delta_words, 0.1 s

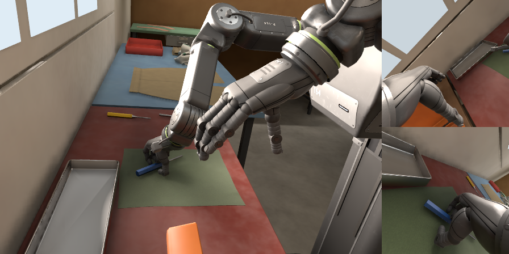R -48 426 633, 0 100 0, -64 0 77, 21, tips 13 16 91, 13 63 92, 5 36 62, -9 34 56, -18 33 50. L 81 172 325, 0 100 0, 99 0 12, 81, tips 13 10 103, 18 -89 104, 3 -90 105, -11 -90 102, -24 -88 86. Base. Camera 425, 4 42 91, 99 -10 0

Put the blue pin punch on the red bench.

R right 0 close 7t501505500i501495500m500500500r500500500l500500500 L right 0 tipaway 0 B500500500
